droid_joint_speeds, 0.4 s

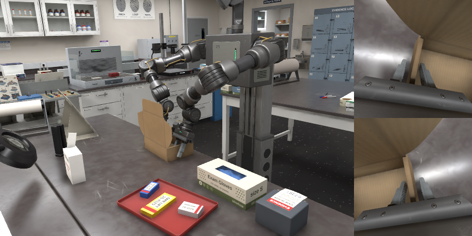R joints 76 22 -116 103 -53 -46 -19, 521 -155 32, 46 2 -89, 5 -100 0, 34. L joints 79 5 -121 97 -61 -42 4, 511 74 31, 45 1 -89, 4 -100 0, 34. Torso joints 939. Base. Camera 1174 1160 582, -50 -82 -28, -84 53 -4

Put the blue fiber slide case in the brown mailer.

[0.30, -0.03, 0.05, 0.52, -0.62, 0.08, 0.77, 0.69, 0.34, -0.10, 0.02, 0.53, -0.42, 0.15, 0.70, 0.69, 0.000, 0.000, 0.000, 0.000]
